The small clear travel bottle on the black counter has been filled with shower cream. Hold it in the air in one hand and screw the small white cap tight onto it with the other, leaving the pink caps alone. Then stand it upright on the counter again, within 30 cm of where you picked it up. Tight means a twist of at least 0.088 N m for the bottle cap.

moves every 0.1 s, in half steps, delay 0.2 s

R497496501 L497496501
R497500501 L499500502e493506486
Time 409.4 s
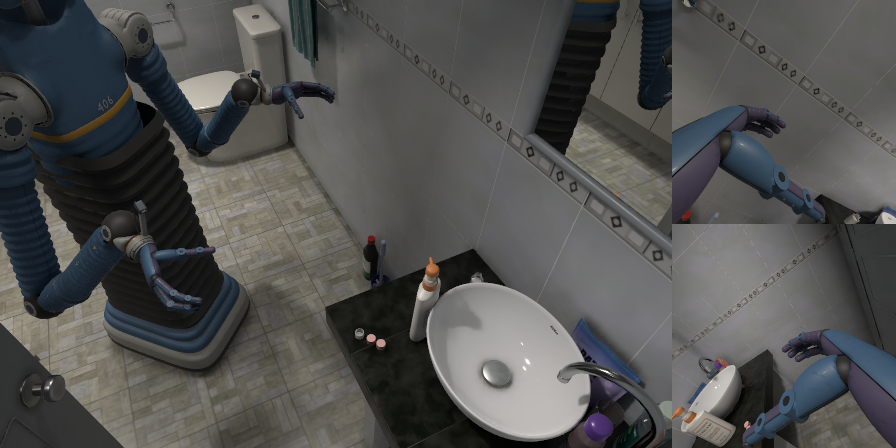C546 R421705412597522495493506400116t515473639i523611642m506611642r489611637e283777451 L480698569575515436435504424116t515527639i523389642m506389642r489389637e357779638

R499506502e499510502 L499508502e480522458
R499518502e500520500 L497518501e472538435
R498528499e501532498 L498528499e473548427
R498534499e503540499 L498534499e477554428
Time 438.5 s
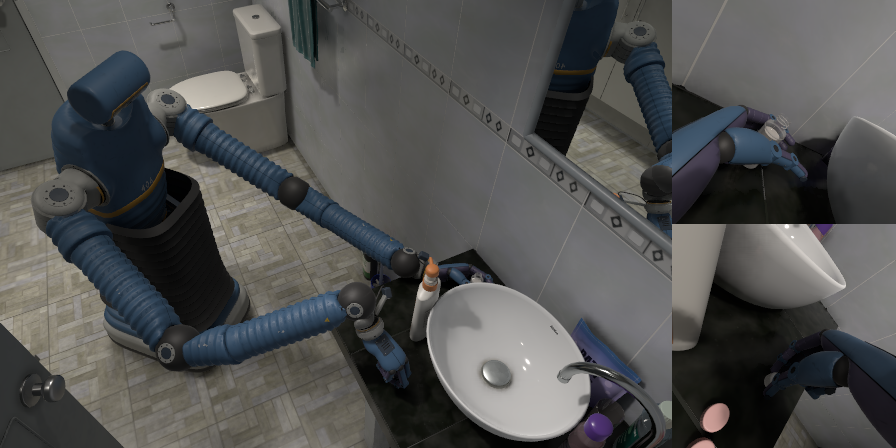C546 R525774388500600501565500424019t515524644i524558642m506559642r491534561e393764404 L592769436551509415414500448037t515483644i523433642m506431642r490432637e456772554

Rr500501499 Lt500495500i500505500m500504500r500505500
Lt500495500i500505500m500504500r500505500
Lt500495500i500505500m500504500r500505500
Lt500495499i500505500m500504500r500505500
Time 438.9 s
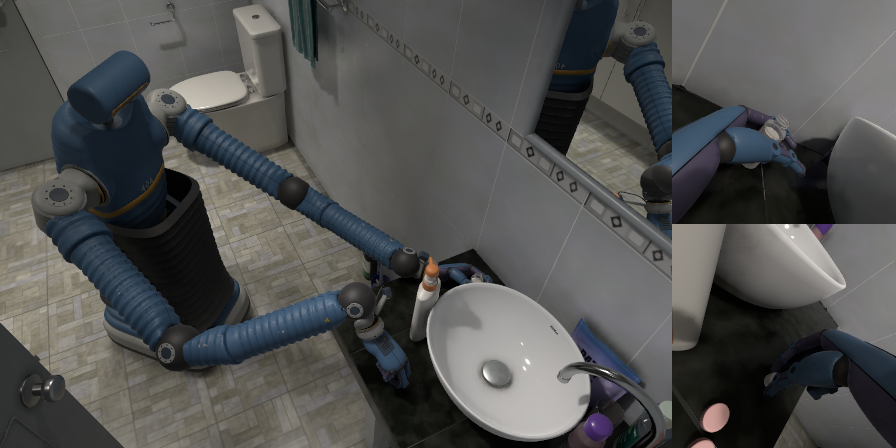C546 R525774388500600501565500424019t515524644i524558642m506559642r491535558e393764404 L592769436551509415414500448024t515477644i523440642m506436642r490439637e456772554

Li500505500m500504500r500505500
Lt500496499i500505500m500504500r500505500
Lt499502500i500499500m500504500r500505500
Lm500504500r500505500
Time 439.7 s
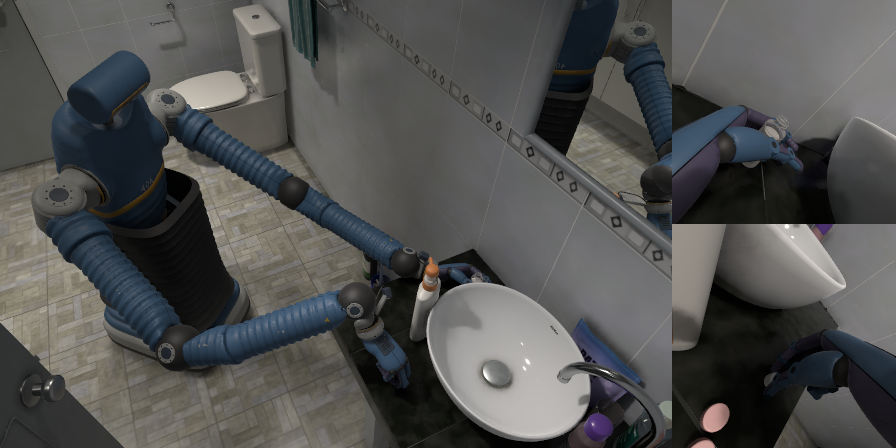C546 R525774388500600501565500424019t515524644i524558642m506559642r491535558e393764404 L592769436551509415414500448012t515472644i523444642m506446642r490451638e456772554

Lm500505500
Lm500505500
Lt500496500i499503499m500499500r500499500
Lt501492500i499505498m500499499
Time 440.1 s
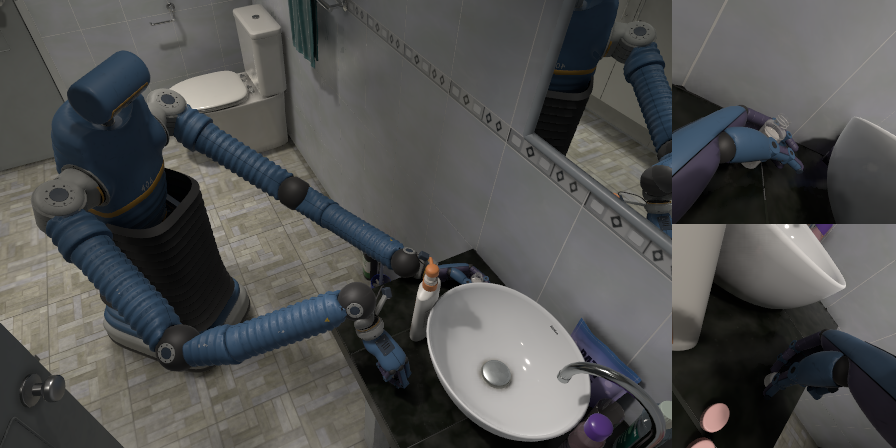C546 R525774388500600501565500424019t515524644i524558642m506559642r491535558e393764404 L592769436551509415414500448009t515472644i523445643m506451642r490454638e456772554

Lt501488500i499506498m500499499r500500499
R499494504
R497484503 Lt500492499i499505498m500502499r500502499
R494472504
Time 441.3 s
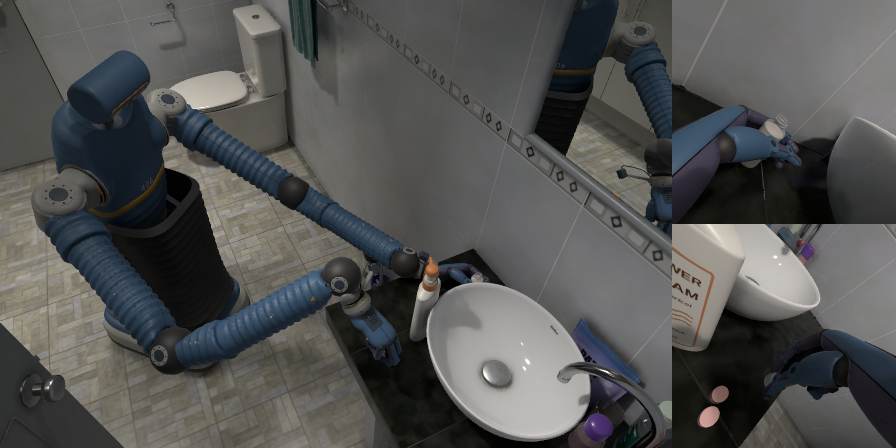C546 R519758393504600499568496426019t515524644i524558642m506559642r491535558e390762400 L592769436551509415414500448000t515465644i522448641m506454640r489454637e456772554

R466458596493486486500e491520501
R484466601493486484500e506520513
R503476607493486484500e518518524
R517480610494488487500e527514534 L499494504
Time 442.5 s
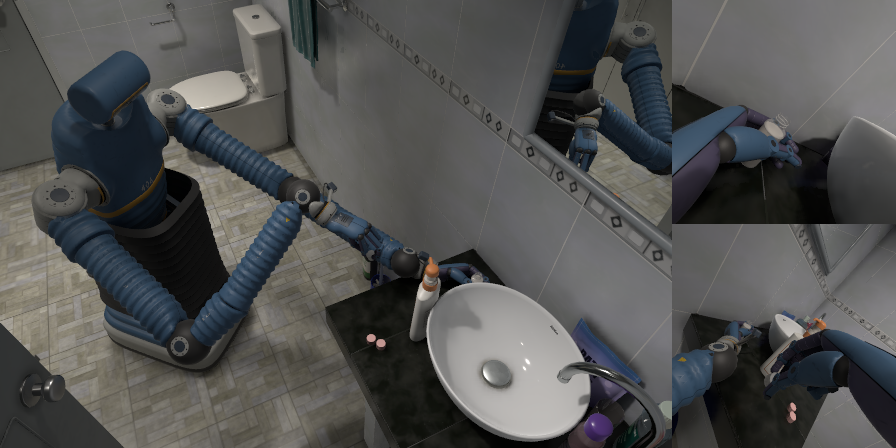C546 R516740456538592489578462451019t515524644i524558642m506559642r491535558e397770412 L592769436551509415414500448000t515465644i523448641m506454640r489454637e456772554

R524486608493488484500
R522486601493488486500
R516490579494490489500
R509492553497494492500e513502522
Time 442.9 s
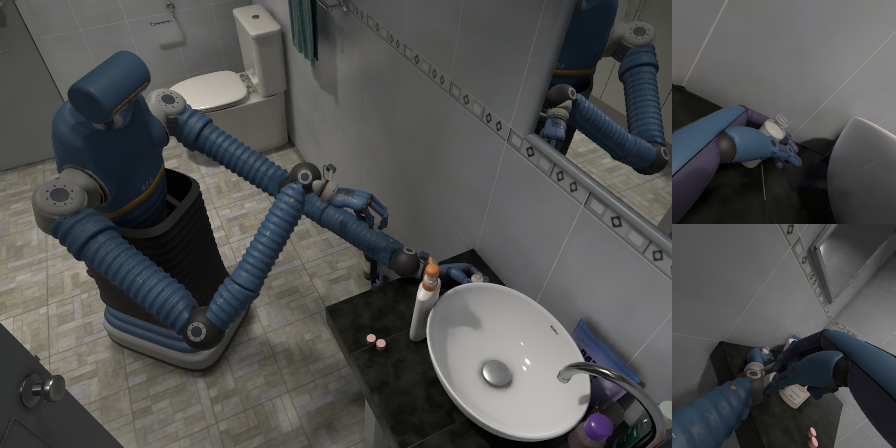C546 R522737482551586489577449462019t516524644i524558642m506558642r491535558e404770422 L592769436551509415414500448000t515465644i522448641m506454640r489454637e456772554

R504496527500496496500
hold
R499498502
Rt499511500i499495499m499494498
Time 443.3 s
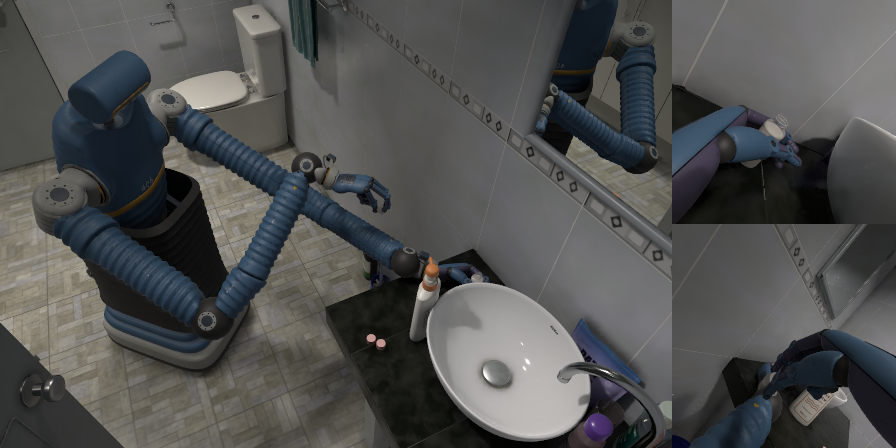C546 R525736495556582489576444467019t516524644i524558642m506558642r491535558e408770428 L592769436551508415414500448000t515465644i522448641m506454640r489454637e456772554

hold
R497496501
hold
hold
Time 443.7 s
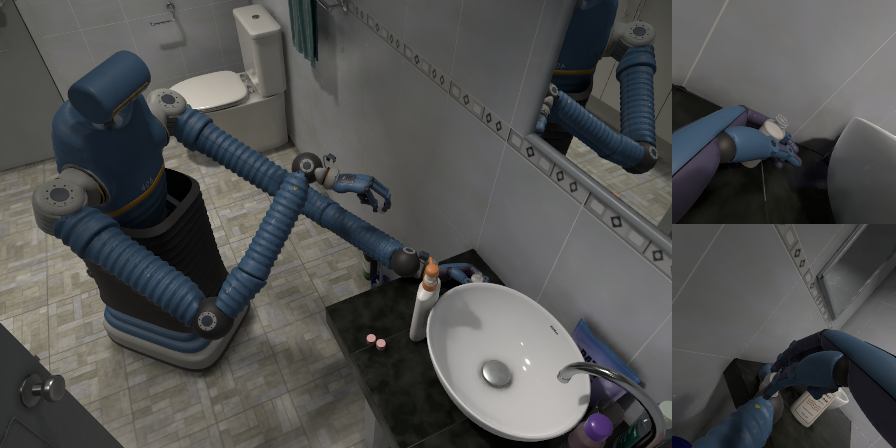C546 R525736495556582490576444467019t515524644i524558642m506558642r491535558e408770428 L592769437551508415414500448000t515465644i522448641m506454640r489454637e456772554

hold
R498496499
hold
hold
hold
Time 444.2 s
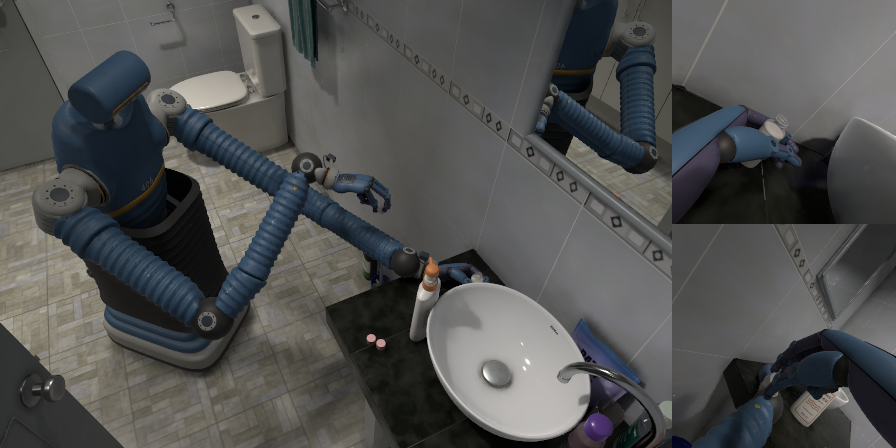C546 R525736495556582490576444467019t515524644i524558643m505559642r491535558e408770428 L592769436551508415414500448000t515465644i522448641m506454640r489454637e456772554

R499498502491490501500
R499500504481478503500
R497498501467456506500
R497496501458436509500e469452425
R498494499451426511500
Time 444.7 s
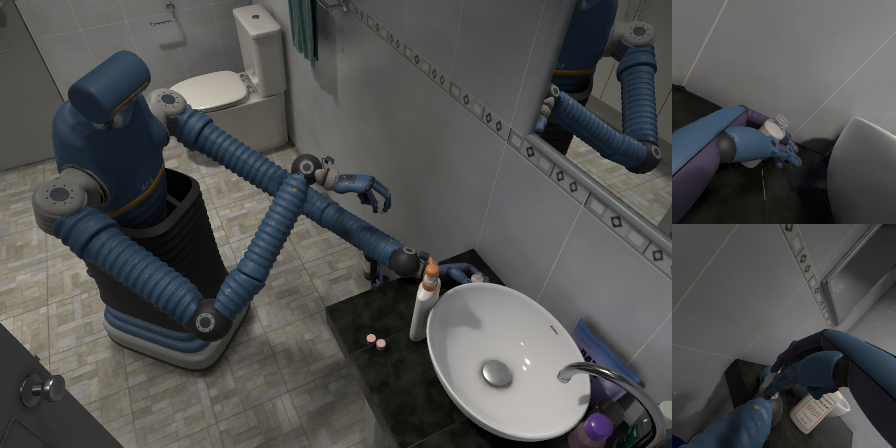C546 R525736495556582488579443477019t515524644i524558643m505559642r491535558e407769425 L592769436551508415414500448000t515465644i522448641m506454640r489454637e456772554

R498494499450424512500
R497496501450422512500 L497496503
R497496501450422512500
R500494500452424513500
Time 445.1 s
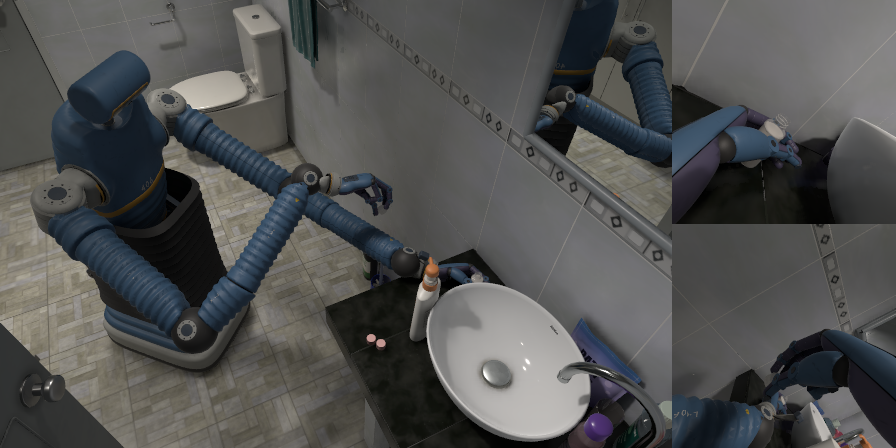C546 R525737495556582487579451537019t515524644i524558643m505559642r491535558e402755410 L592769437551508415414500448000t515465644i522448641m506454640r489454637e456772554

R500492500453426511500
R499494502453426511500
R499494504450424512500
R499494504449424514500
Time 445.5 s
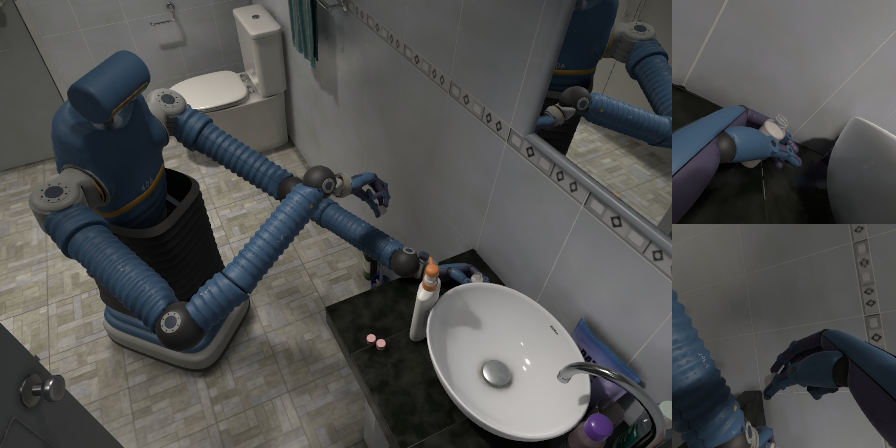C546 R525737494557581488547480586019t515524644i524558643m505559642r491535558e401737403 L592769436551509415414500448000t515465644i522448641m506454640r489454637e456772554

R499496504449424514500
R499496504447424514500 L497486507
R499494504448424512500 L495478513
R499494504448426512500 L489466522501502498500
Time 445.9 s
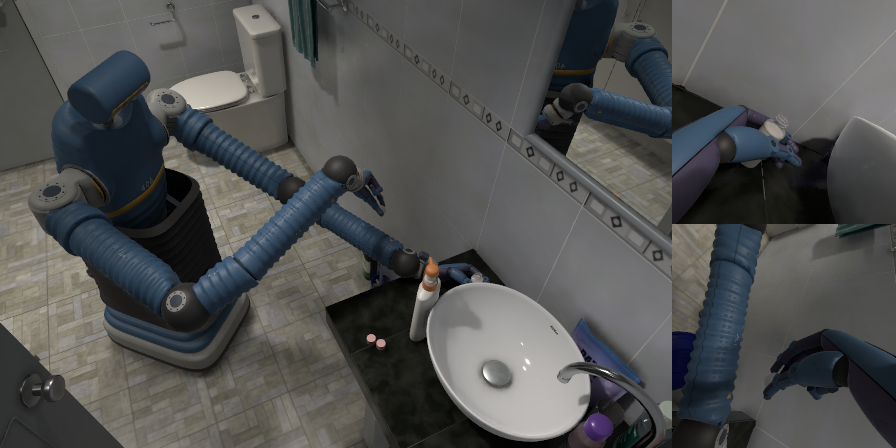C546 R525737494557582489494518598019t515524644i524558643m505559642r491535558e407726410 L592769436551509415414500448000t515465644i523448641m506454640r489454637e456772554

R499496502447426514500e542444568 L482460529500502496500
R499494502445426513500 L469466540499506491500
R499494502446426511500 L458478552499508487500
R499496504446426511500e524430559 L447498563497512480500e491570587
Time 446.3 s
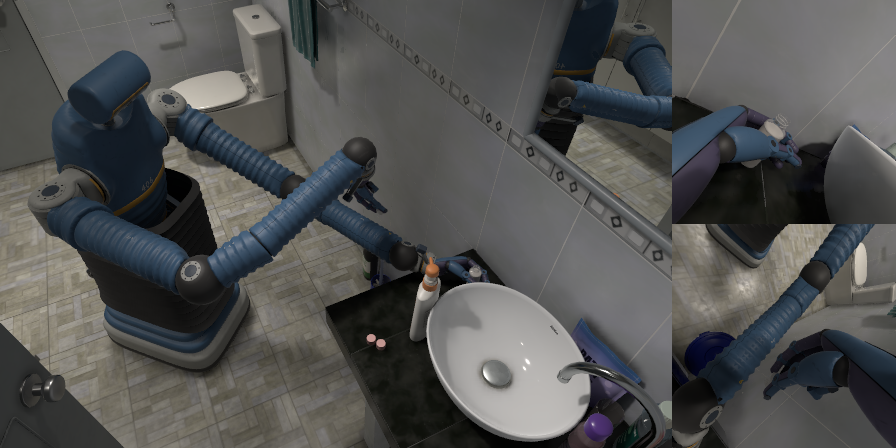C546 R525737495557582490443548567019t515524644i524558643m505559642r491535558e415714422 L590764440551508414414501449000t515465644i522448641m506454640r489454637e458775560

R499498502446426511500e515406555 L439508568497516475500
R498492499451434511500e506408550 L433512572496518473500
R496494499458444509500e505442541 L430512573497518471500
R497498497469456507500 L431518572497518471500e433600549
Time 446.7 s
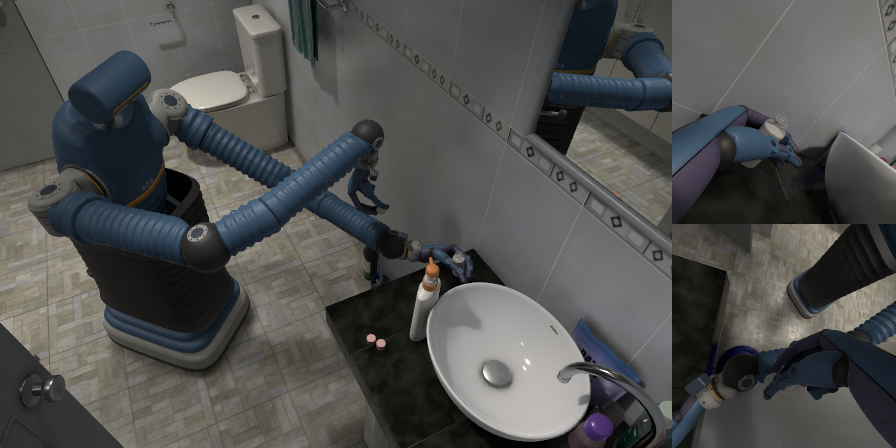C546 R525737495557582490418557505019t515524644i524558643m505559642r491535558e419698433 L579763452545501411411512456000t515465644i522448641m506454640r489454637e456789579

R499502497478468506500 L432520570497518471500e409610518
R505502504488482502500 L432510570497518471500e393608492
R511518511 L432516574497516471500e388602477
R519532518498500499500 L438516570496516473500e396586470
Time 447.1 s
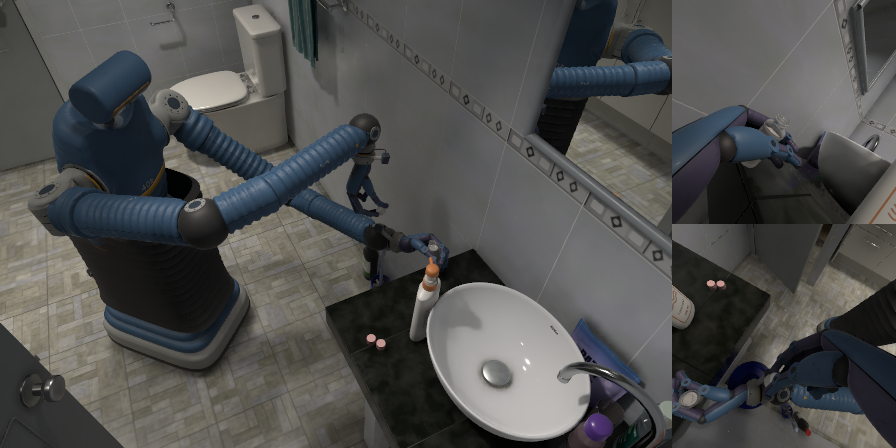C546 R525736495556582489421549464019t515524644i524558643m505559642r491535558e419688438 L564766466532492406411530467000t515465644i522448641m506454640r489454637e444808593

R523536522 L445514564495514474500e412566472
R525538518 L455512549497512481500e435544474
R525536508 L469506531496508488500e457526479
R522532500 L481498514498504493500
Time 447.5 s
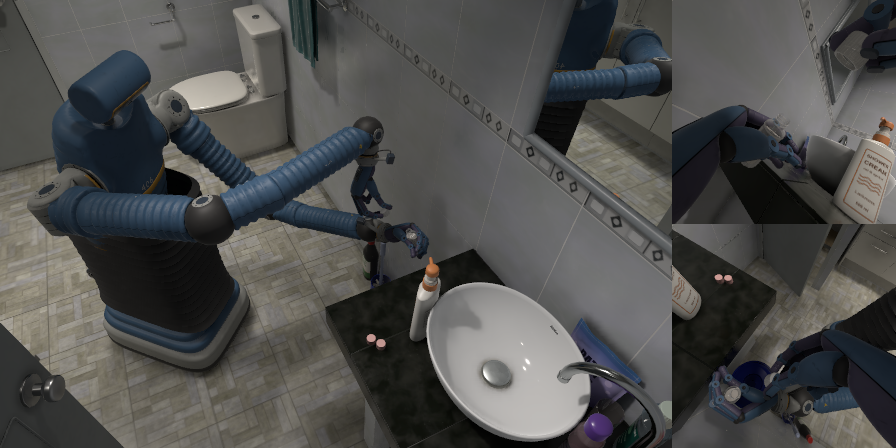C546 R529743499556582489422548461019t515524644i524558643m505559642r491535558e422691443 L550769481520486403415547476000t515465644i522448641m506454640r489454637e425825593

R519532495
R515524495
R510516495 L498496499
R505508498
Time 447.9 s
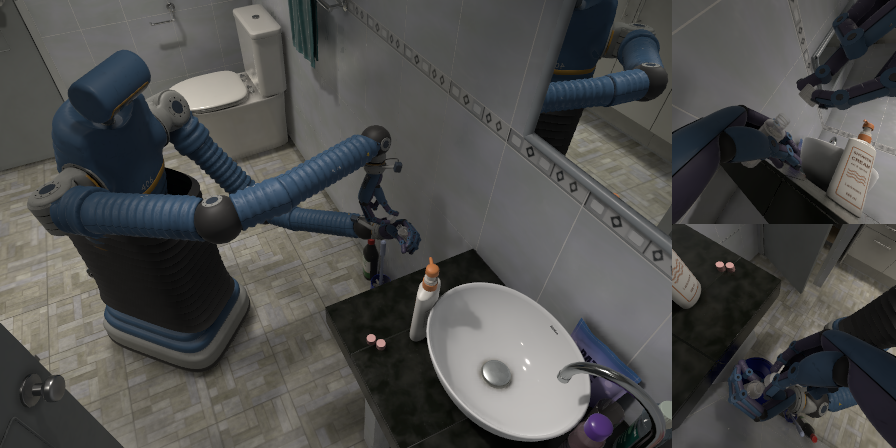C546 R535751500556582488422548461019t515524644i524558643m505559642r491535558e425696448 L545770485516484403417552478000t515465644i522448641m506454640r489454637e420829591

R501502498
hold
R498498499
hold
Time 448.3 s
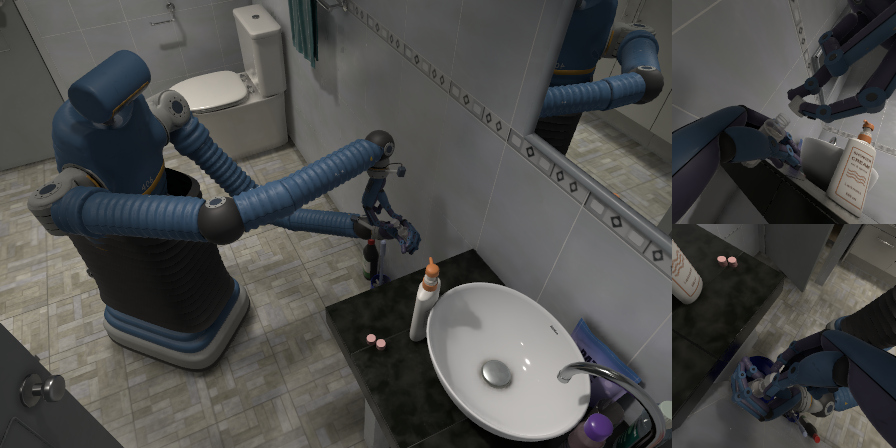C546 R537754499556582488422548461019t515524644i524558643m505559642r491535558e425698449 L545770485516484403417552478000t515465644i522448641m506454640r489454637e419829591

R498496499
hold
hold
hold
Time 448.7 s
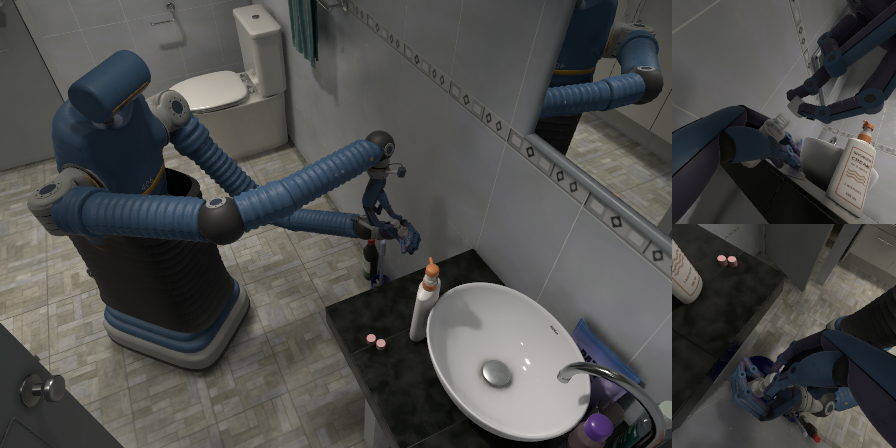C546 R537754499556582488422548461019t515524644i524558643m505559642r491535558e425698449 L545770485516484403417552478000t515465644i522448641m506454640r489454637e419829591

hold
hold
L496496499
hold
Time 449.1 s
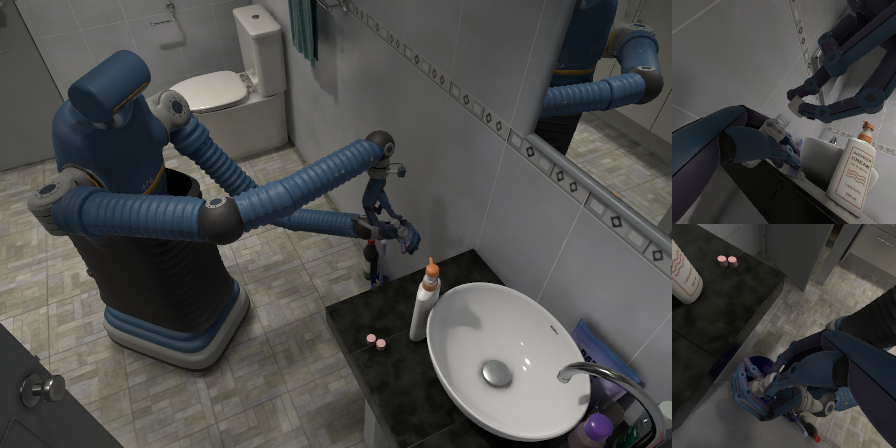C546 R537754499556582488422548461019t515524644i524558643m505559642r491535558e425698449 L545770485516484403417552478000t515465644i522448641m506454640r489454637e419829591

hold
hold
hold
hold
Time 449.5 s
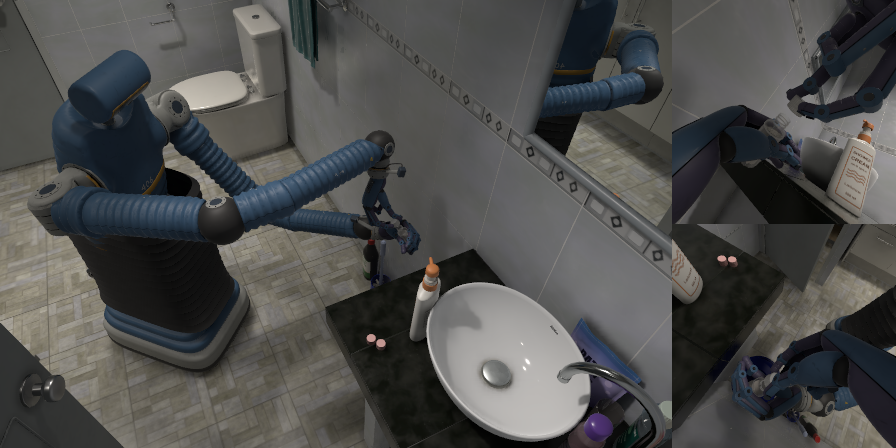C546 R537754499556582488422548461019t515524644i524558643m505559642r491535558e425698449 L545770485516484403417552478000t515465644i522448641m506454640r489454637e419829591

hold
hold
hold
hold
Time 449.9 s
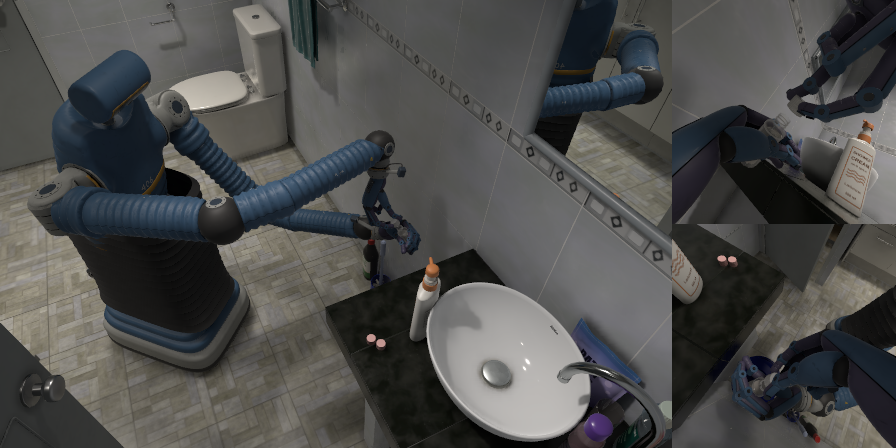C546 R537754499556582488422548461019t515524644i524558643m505559642r491535558e425698449 L545770485516484403417552478000t515465644i522448641m506454640r489454637e419829591

hold
hold
hold
R500502500499500502500
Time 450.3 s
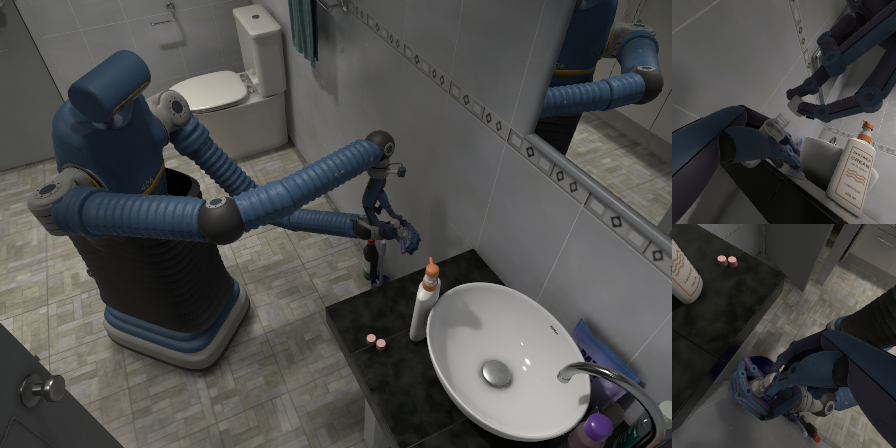C546 R537754499556582488422548461019t515524644i524558643m505559642r491535558e425698449 L545770485516484403417552478000t515465644i522448641m506454640r489454637e419829591

R504508501500502504500
R506510502
R506508500
R505506498
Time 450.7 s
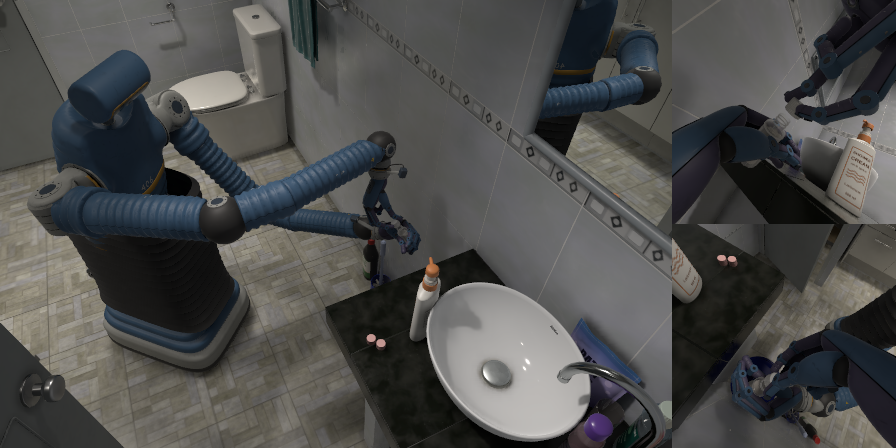C546 R537755499555583488421547461019t515524644i524558643m505559642r491535558e426699451 L545770485516484403417552478000t515465644i522448641m506454640r489454637e419829591

R503504497
hold
R498498499
hold
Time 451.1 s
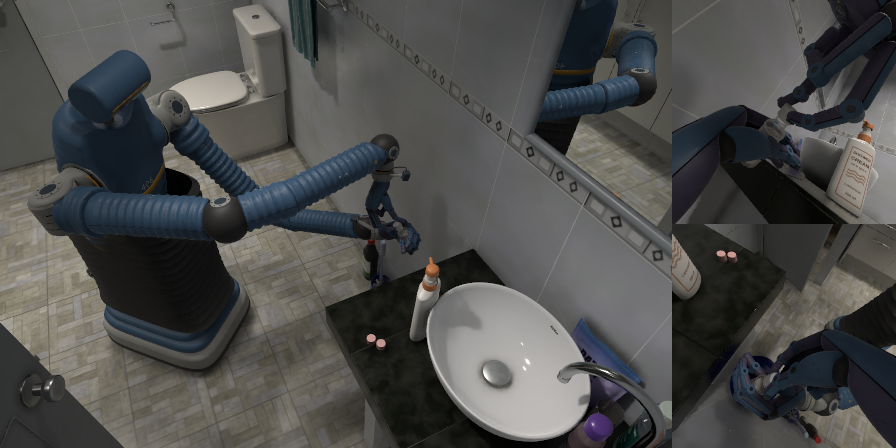C546 R539757500555583488420547462019t515524644i524558643m505559642r491535558e427701452 L545770485516484403417552478000t515465644i522448641m506454640r489454637e419829591

hold
hold
Ri499494498m501494497
hold
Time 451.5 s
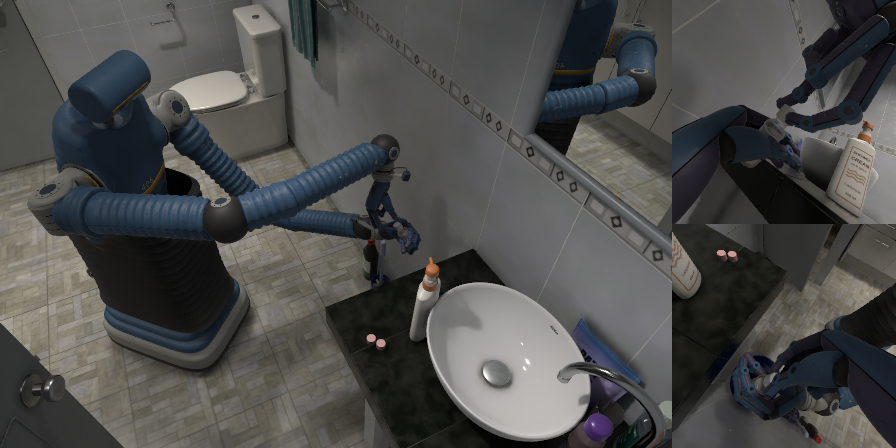C546 R539758500555583488420547461019t515524644i524558643m505559642r491535558e427701453 L545770485516484403417552478000t515465644i522448641m506454640r489454637e419829591

R497496497
hold
hold
hold
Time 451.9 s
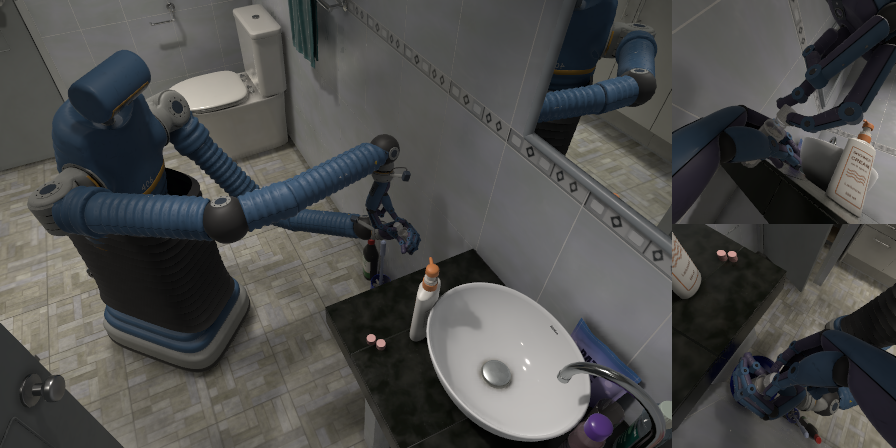C546 R539758499555583488420547461019t515524644i524558643m507559642r491535558e427701452 L545770485516484403417552478000t515465644i522448641m506454640r489454637e419829591

hold
hold
hold
hold
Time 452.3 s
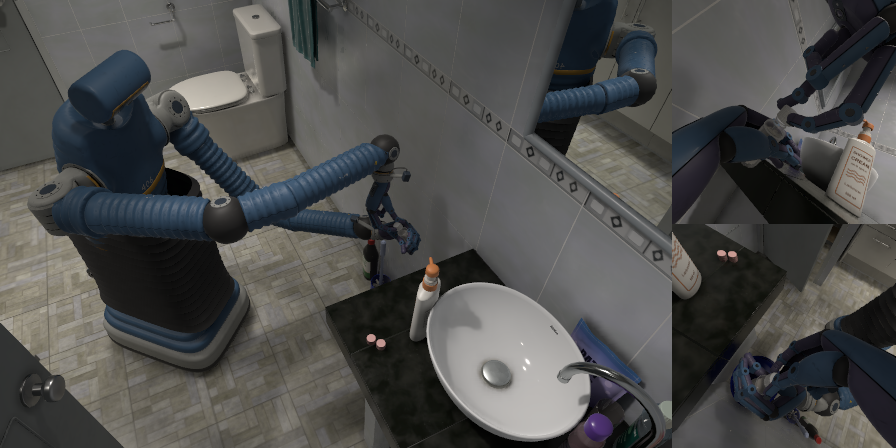C546 R539758499555583488420547461019t515524644i524558643m507559642r491535558e427701452 L545770485516484403417552478000t515465644i522448641m506454640r489454637e419829591

hold
hold
hold
hold
